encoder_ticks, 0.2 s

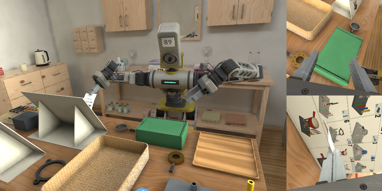R joints 106 85 -73 130 -117 95 -39, 419 -399 206, 71 -36 -61, 64 -6 77, 0. L joints 121 55 -101 89 -36 67 -46, 488 157 239, 17 -77 -62, -98 -22 0, 60. Torso joints 221. Base. Camera 1303 232 559, -88 -31 -35, -31 95 -6
3254,3010,1214,3532,715,3130,1602,0,3429,2675,893,3055,1634,2807,1522,60,221,0,0,2048

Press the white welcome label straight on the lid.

3295,2890,1173,3553,721,3210,1717,0,3408,2657,896,3015,1642,2833,1479,60,222,0,0,2048
